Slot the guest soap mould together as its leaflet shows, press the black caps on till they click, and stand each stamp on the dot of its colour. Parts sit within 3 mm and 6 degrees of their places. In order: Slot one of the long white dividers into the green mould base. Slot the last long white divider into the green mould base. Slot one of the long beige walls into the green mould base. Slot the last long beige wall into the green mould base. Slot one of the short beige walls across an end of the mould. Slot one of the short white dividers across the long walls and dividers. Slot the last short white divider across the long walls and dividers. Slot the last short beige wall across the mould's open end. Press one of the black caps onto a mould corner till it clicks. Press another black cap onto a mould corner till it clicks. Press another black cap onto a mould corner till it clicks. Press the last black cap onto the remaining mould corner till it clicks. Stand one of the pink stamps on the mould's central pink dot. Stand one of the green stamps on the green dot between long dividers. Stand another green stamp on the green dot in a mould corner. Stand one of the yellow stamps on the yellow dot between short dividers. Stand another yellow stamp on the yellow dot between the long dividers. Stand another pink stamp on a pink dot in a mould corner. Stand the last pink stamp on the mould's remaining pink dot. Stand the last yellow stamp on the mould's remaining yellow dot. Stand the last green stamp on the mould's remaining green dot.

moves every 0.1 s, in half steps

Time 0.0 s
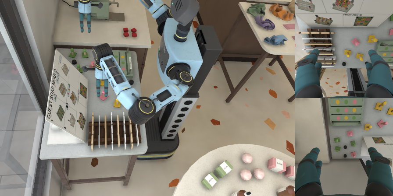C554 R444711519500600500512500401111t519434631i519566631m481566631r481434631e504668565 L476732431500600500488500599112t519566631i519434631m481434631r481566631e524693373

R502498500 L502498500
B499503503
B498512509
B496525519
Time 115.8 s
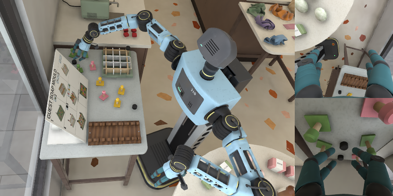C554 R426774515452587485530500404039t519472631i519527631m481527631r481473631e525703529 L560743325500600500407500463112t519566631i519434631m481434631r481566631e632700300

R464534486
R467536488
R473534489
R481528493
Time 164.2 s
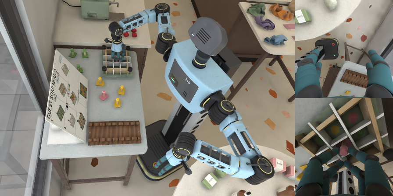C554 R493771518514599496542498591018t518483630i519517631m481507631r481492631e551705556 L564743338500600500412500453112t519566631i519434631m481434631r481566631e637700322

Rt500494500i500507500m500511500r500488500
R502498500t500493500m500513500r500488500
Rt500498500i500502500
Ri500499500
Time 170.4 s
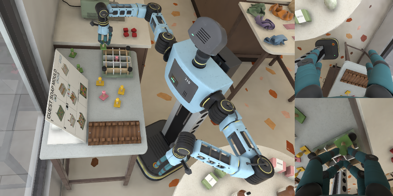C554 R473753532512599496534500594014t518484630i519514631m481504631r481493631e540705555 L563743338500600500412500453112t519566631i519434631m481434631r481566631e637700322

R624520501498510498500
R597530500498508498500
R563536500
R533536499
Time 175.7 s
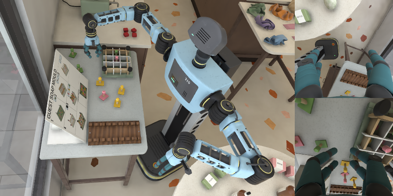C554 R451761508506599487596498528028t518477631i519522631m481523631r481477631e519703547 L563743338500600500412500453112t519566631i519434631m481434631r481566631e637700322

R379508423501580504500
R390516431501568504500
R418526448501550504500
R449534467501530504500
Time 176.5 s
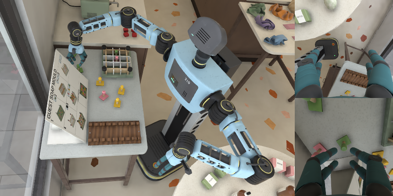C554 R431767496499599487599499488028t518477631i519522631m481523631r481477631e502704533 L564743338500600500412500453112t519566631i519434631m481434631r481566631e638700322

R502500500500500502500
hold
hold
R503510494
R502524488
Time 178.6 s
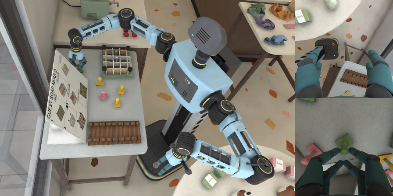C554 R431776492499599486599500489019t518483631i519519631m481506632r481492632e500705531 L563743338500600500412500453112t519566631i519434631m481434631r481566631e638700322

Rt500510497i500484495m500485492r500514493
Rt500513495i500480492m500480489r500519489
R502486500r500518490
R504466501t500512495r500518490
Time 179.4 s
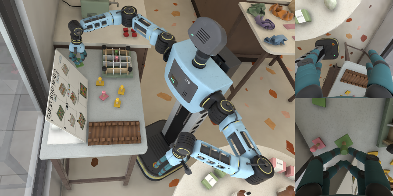C554 R434761495500599486600501504014t518486630i519516631m481504631r481494631e502702534 L563743338500600500412500453112t519566631i519434631m481434631r481566631e638700322

R589422572500418500500
R608452581500412498500
R622478571500410498500
R636492549501408496500
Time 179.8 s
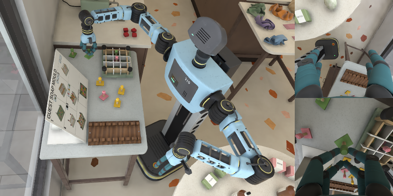C554 R451753507505599488586501550014t518486630i519516631m481504631r481494631e515702545 L563743338500600500412500453112t519566631i519434631m481434631r481566631e638700322

R645500518501408496500e593516548
R652502489500410498500e587518539
R643510471500420498500e574518529
R627522467501434496500
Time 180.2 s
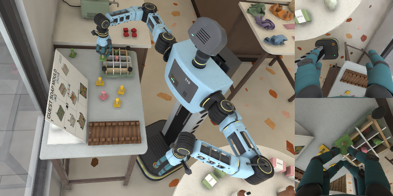C554 R474754506510599493553501585014t518486630i519516631m481504631r481494631e530705552 L563743338500600500412500453112t519566631i519434631m481434631r481566631e637700322

R594534471501454496500
R558540483499474496500
R528534492
R511522498498496498500
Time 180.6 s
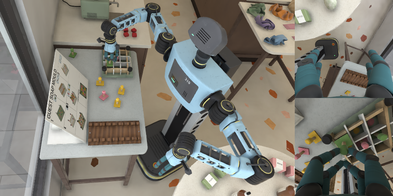C554 R483760503512599495540500592014t518486630i519516631m481504631r481494631e536705554 L563743338500600500412500453112t519566631i519434631m481434631r481566631e637700322

hold
hold
hold
hold
R502502500
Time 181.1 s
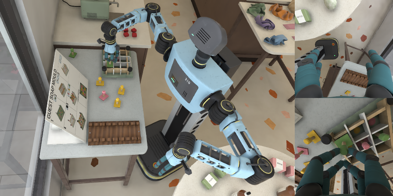C554 R484761503513599495539500592014t518486630i519516631m481504631r481494631e536705554 L563743338500600500412500453112t519566631i519434631m481434631r481566631e637700322

R502506500502504500500
R502510498
R502512498
R502512498502502500500
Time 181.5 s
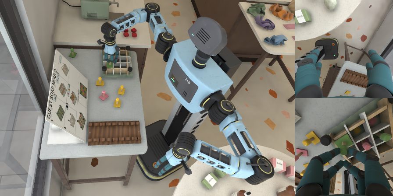C554 R484763502513599495541499591014t518486630i519516631m481504631r481494631e535705554 L563743338500600500412500453112t519566631i519434631m481434631r481566631e637700322

R502512500
R502512500
R502512500500500500500
R502514500
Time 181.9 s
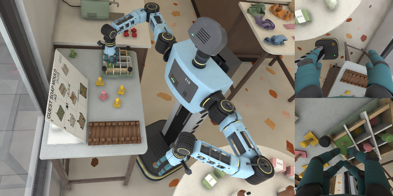C554 R484765502513599496541499591014t518486630i519516631m481504631r481494631e535705554 L563743338500600500412500453112t519566631i519434631m481434631r481566631e637700322

R502514500
R502514502
R502514500
R502514500
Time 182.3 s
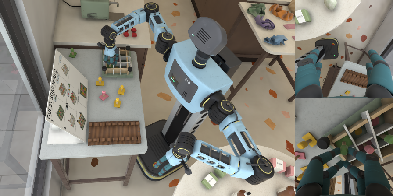C554 R484767502513599496541498591014t518486630i519516631m481504631r481494631e535705554 L563743338500600500412500453112t519566631i519434631m481434631r481566631e637700322

R502514500
R502512500
R502514500
R502514500
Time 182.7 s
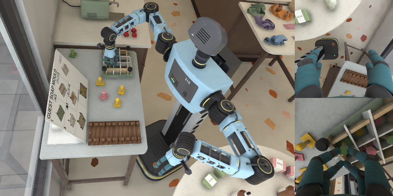C554 R484770502513599496541498591014t518486630i519516631m481504631r481494631e534704554 L563743338500600500412500453112t519566631i519434631m481434631r481566631e637700322

R504514503
R502510502
R502506500
hold
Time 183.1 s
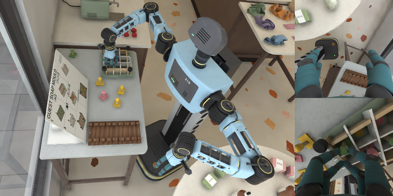C554 R484771502513599496541498591014t518486630i519516631m481504631r481494631e534704554 L564743338500600500412500453112t519566631i519434631m481434631r481566631e637700322

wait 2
R502500500t500506498i500489496m500489495r500510495
Rt500501500i500499500m500499500r500501500
Rt500498500i500502500m500502500r500498500
Rt500496500i500504500m500504500r500496500
Rt500493500i500507500m500511500r500489500
Rt500492501i500507500m500514500r500489500
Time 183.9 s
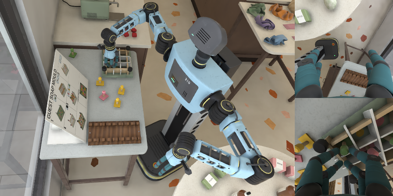C554 R484772502513599496541498591022t518482630i519520631m481509631r481489631e534704554 L563743338500600500412500453112t519566631i519434631m481434631r481566631e637700322

Rt500497501i500503500
Rt500501501i500498500r500495500
R502484500t501500500i500498500m500505500r500495500
R500460498t500499500i500499500e504508501
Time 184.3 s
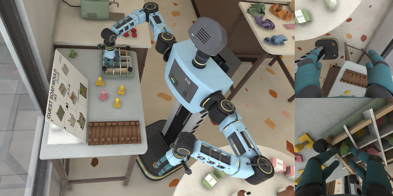C554 R484771502513599496541498591027t518479631i519522631m481520631r481480631e534704554 L563743338500600500412500453112t519566631i519434631m481434631r481566631e637700322

R489442482498508498500
R471436453497524495500r500499500
R452448421493544491500
R437468394488564486500
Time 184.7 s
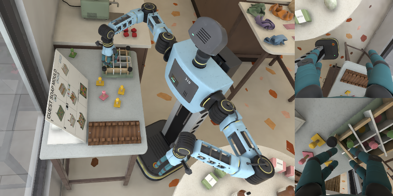C554 R480762496514599493551499586028t518477631i519522631m481522631r481477631e528705552 L564743338500600500412500453112t519566631i519434631m481434631r481566631e637700322

R432492387486570486500
R437512394486568487500
R453526419489552492500
R472536451
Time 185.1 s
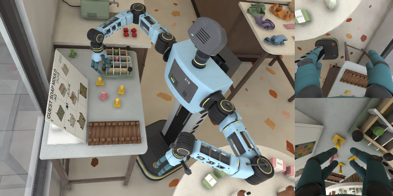C554 R469762479517597480578499562029t518477631i519522631m481522631r481477631e514703544 L563743338500600500412500453112t519566631i519434631m481434631r481566631e637700322

R488532478496514501500
R497522493
hold
hold
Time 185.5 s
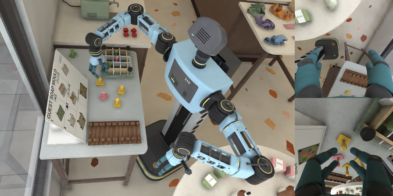C554 R467766476516596478582500557029t518477631i519522631m481522631r481477631e512703542 L563743338500600500412500453112t519566631i519434631m481434631r481566631e638700322

hold
hold
R507512495
R512526488
R515536482
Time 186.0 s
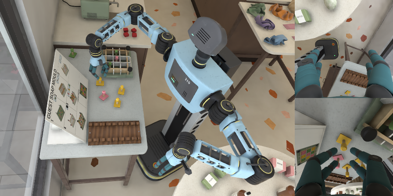C554 R468768475516596478582500557029t518477631i519522631m481522631r481477631e511703542 L563743338500600500412500453112t519566631i519434631m481434631r481566631e638700322

R515538482
R513534486
R510528491t500506500i500495500m500494500r500505500
R507518495
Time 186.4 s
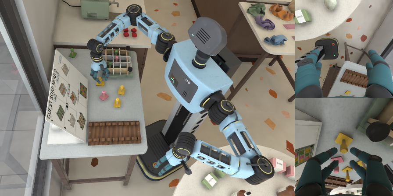C554 R470774473516596478582500557027t518478631i519522631m481522631r481478631e510704541 L563743338500600500412500453112t519566631i519434631m481434631r481566631e638700322

R505510497t500506500i500495500m500494500r500505500
Rt500506500i500495500m500494500r500505500
R502502500t500506500i500495500m500494500r500505500
Rt500501500i500500499m500494500r500505500
